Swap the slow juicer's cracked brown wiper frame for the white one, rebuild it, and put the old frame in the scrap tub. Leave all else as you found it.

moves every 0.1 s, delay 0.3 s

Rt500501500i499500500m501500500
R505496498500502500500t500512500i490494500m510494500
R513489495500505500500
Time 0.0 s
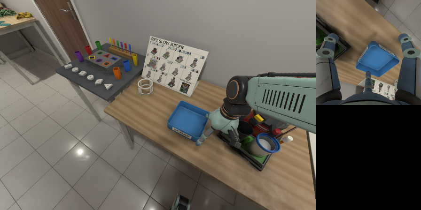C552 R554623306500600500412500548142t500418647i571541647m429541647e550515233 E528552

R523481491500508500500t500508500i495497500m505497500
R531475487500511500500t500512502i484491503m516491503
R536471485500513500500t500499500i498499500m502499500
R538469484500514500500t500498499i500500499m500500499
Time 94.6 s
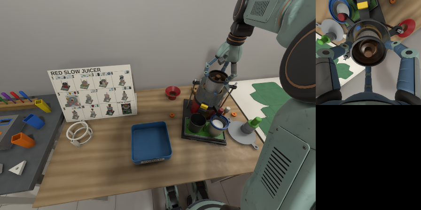C552 R568591366500600501466499594083t500450647i544525647m457524647e552522281 E492551

R519486511499497500500
R521492512500496500500
R523496513501496500500
R530499517500495500500
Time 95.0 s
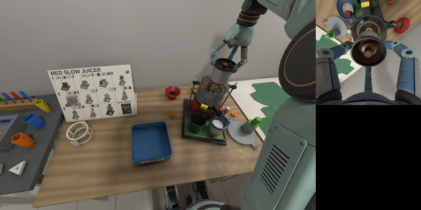C552 R571578368500600500465500594083t500450647i544525647m457524647e554524284 E492551

R536500520500494500500
R532502518500495499500
R523503513500496499500
R516509509
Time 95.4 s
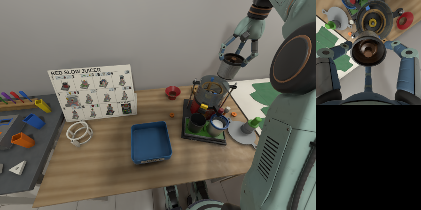C552 R582575375500600500459500591083t500450647i543525647m457524647e560531293 E492551

R515518509501498500500
R517531510501497500500
R519542510500497500500
R520547511500497500500
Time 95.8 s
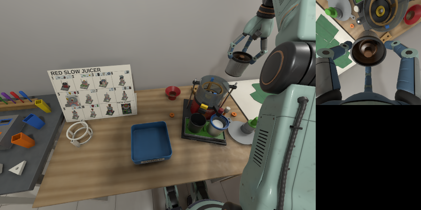C552 R593578381500600500453500589083t500450647i543525647m457524647e567541302 E492551

R519547512500497500500
R519547511500497499500
R520548511500497499500
R518549510501497500500
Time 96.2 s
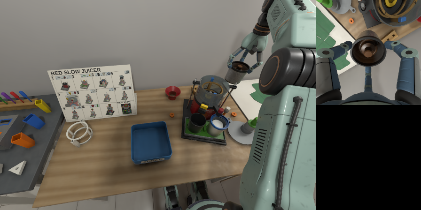C552 R601595385499600500449500586083t500450647i543525647m457524647e571546305 E492551

R516550509501497500500
R513551507
R510548506500499500500
R506539503500499500500
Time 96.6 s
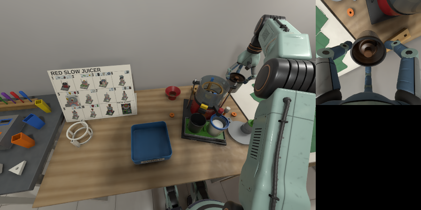C552 R609616390500600500445500584083t500450647i543525647m457524647e576555310 E492551

R503530502
R501520501
R500513500
R499505499
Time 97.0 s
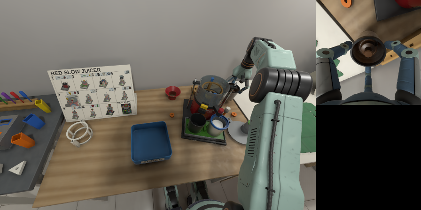C552 R614637392499600500443500582083t500450647i543525647m457524647e579564314 E492551

hold
R500501500
hold
R500499500
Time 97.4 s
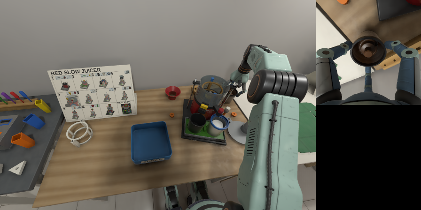C552 R614643393500600500443500582083t500450647i543525647m457524647e579565315 E492551

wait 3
R500500500t500515498i481489497m518491497
R500501500t500506499i492495499m508496499
R500502500t500499500i501500500m499500500
Rt500497500i502501500m498501500
Rt500496500i504502500m496502500
Rt500495500i504503500m495503500
hold
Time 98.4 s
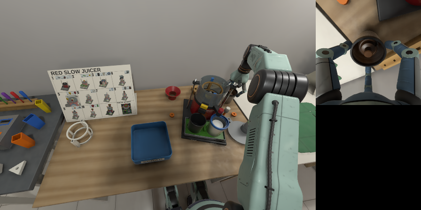C552 R614643393500600500443500582085t500449646i544525647m456525647e579565315 E492551

Rt500498500m498502500
hold
hold
R500488500
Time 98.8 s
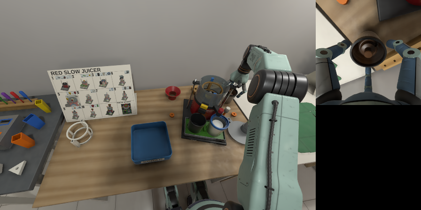C552 R614644392500600500443500582096t500444647i549528647m451528647e579565315 E492551

R500474499
R497461497500498498500
R493454494499495497500t500507500i495497500m505497500
R488449492499493496500t500513500i490494500m510494500
R485449489498492495500i490494500m510494500
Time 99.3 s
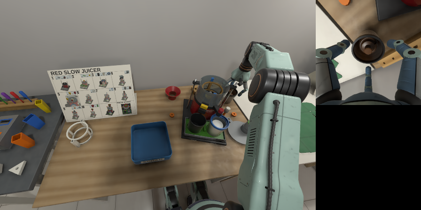C552 R614638392500600500443500582096t500444647i549528647m451528647e579563314 E492551

R482451487498490493500t500511500i490494500m510494500
R480453486497488492500t500511500i490494500m510494500
R479460485497488493500t500512500i490494500m510494500
R480469485496489493500t500512500i489494500m511494500
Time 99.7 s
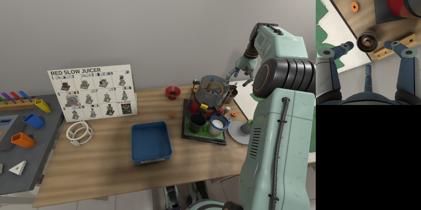C552 R610617389506600499436505577078t500455647i541524647m459524647e573552309 E492551

R478478484495487492500t500512500i489494500m511494500
R474485482494485490500t500512500i489494500m511494500
R472488479493484490500t500510500i489494500m511494500
R472490479493485490500t500505500i495497500m505497500
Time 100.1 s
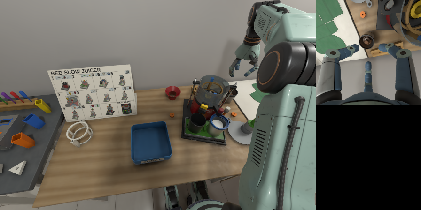C552 R601600383518598497425515564051t500468647i530517647m470517647e564540301 E492551

R474495481493486491500t500503500i495497500m505497500
R477499483493487492500t500503499i496498498m504497498
R478502484493488492500t500509497i490494495m510494495
R479506485493489493500t500501500i499499500m501499500
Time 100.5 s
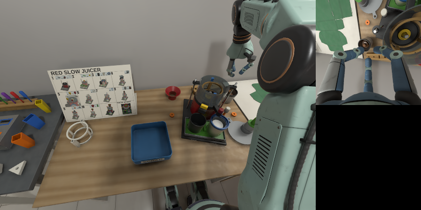C552 R590594374533594494416532543025t500480647i519511647m482511647e554530292 E492551

R482512488494491494500t500498501
R488517492495494496500
R494520496
R499519499
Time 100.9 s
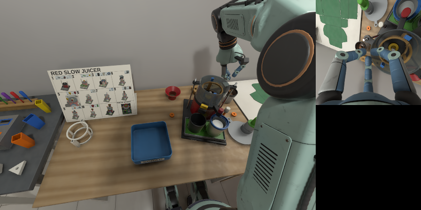C552 R581594367546589492414546522011t500486645i512507644m488507644e548525286 E492551

R500512500
hold
hold
hold
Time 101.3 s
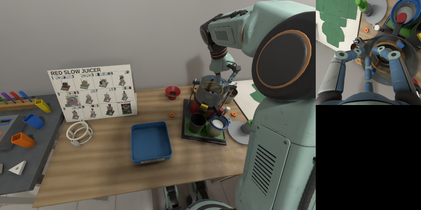C552 R578602365549587491415550516019t500482647i515509646m485509647e547525286 E492551

R500507500
R500514500
R500519500
R500521500
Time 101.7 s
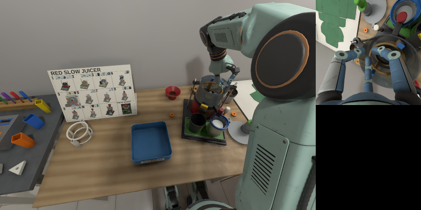C552 R577604364549587491415550516019t500482647i515509646m485509647e547525286 E492551

R500518500
R500514500
R501507499
hold
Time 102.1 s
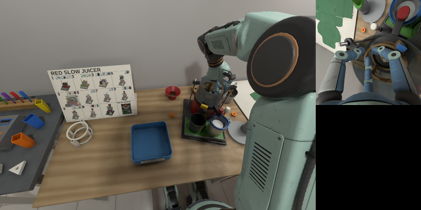C552 R577612364549587491415550516019t500482647i515509646m485509647e547527288 E492551

R500500500
Rt500503500i496498500m504498500
Rt500501500
Ri496498500m505498500
Ri496497500m505497500
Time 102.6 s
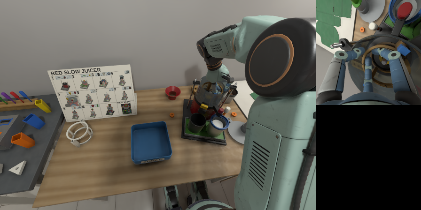C552 R578615364549587491415550516019t500482647i515509646m485509647e547528289 E492551

Ri496497500m504497500
Ri496497500m505497500
Ri495497500m505497500
Ri495497500m501500500
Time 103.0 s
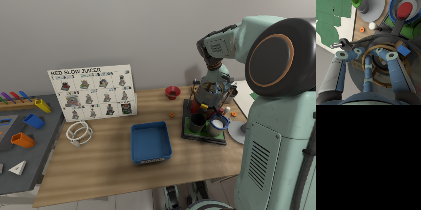C552 R578615364549587491415550516013t500482647i511507647m490506647e547528289 E492551

Rt500504498i497498498m504497497
Rt500509496i491495494m510494493
Rt500514493i486492489m516491489
Rt500512495i487493491
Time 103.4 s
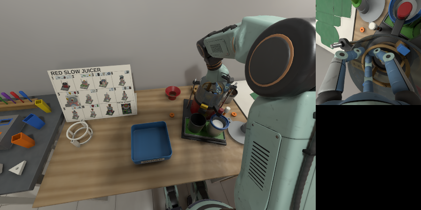C552 R578615364549587491415550516008t500482647i507504648m493505648e547528289 E492551

Rm514491491
hold
hold
R499497500501500507500
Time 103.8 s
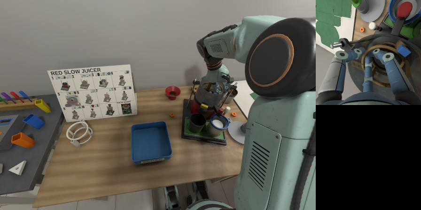C552 R577615364549587491415550516004t500484646i505503646m494504646e547527289 E492551

R498493500502500514500
R498489500504500521500
R498486500505500525500i488493492
R500477500504500523500t500511495i487492491m516491490
R502468500503500518500t500512494i486491490m516491489
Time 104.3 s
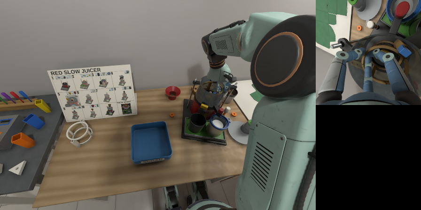C552 R577613364540591492410540517003t500485646i505503646m494503646e548526287 E492551

R503459500502500510500
R503451499
R502452499
R501457500
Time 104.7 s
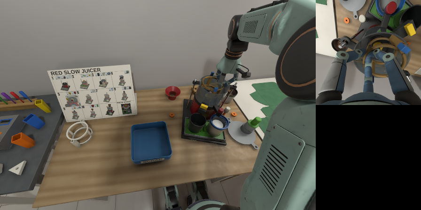C552 R576604365508600498402509519002t500486646i505503646m494503646e553523282 E492551

R497467500m516490489
R491476501500501500500
R482486503500502500500
R472493505500504500500
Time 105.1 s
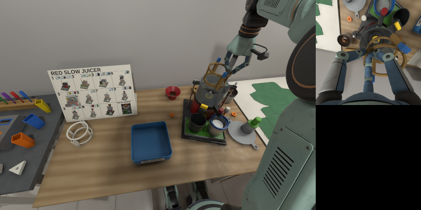C552 R577584365505600499402506519002t500486646i505503646m494504646e554522280 E492551

R461496506500505501500
R453496507500506501500
R449497508499507501500
R449500508500507501500
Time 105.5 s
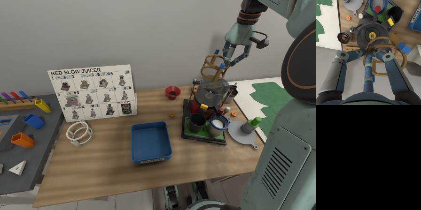C552 R569576366506600499403506522002t500486646i505503646m494504646e552522281 E492551

R449506508500508500500
R450513507500508500500
R454524508500506501500
R460532507500504501500
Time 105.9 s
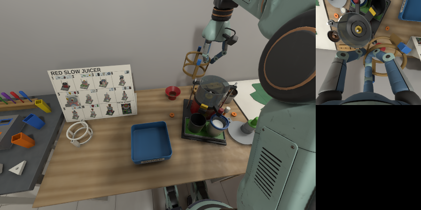C552 R548575369505600498405505531002t500486646i505503646m494504646e546524284 E492551

R466539505500504501500
R472543504500503501500
R475546504500503501500
R476547504501503501500
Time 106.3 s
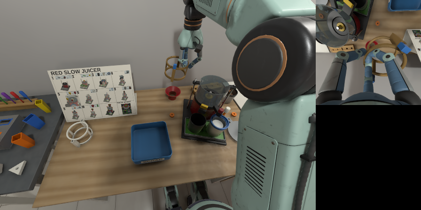C552 R528585372506600498409506540002t500486646i505503646m494504646e540527288 E492551

R477546504501503501500
R477548503500503500500
R479547503500503500500
R479548504501503501500
